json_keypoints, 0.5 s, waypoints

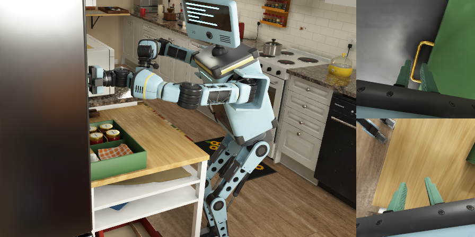R 452 -177 173, 5 21 -98, 64 74 19, 39. L 835 255 364, 97 23 0, 0 -1 -100, 22. Base. Camera 863 1782 848, -28 -88 -39, -96 28 6
{"right": {"points": [446.1, -202.8, 290.5, 433.2, -199.2, 167.7, 470.9, -155.7, 179.0]}, "left": {"points": [718.1, 227.3, 363.7, 834.9, 254.9, 343.1, 834.7, 255.3, 384.8]}, "base": [0.0, 0.0, 0.000]}

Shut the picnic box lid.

{"right": {"points": [446.1, -202.9, 290.4, 433.1, -199.3, 167.6, 470.8, -155.7, 179.0]}, "left": {"points": [748.2, 235.2, 364.1, 865.0, 262.9, 343.5, 864.9, 262.7, 385.2]}, "base": [0.0, 0.1, 0.000]}
